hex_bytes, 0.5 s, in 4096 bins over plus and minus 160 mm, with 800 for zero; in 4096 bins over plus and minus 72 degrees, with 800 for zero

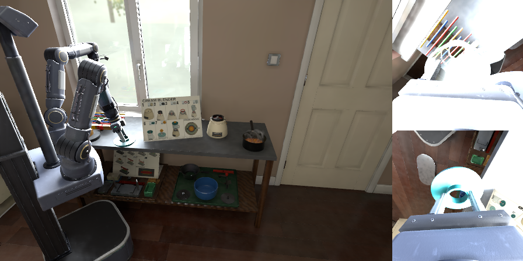R -426 662 1125, 25 97 6, -21 0 98, 55. L -709 444 1581, 0 100 0, 56 0 -83, 80. Base. Camera 811, 0 48 88, 100 0 0

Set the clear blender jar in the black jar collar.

8017FB80180080080097E8008008008008008003D17B678D809
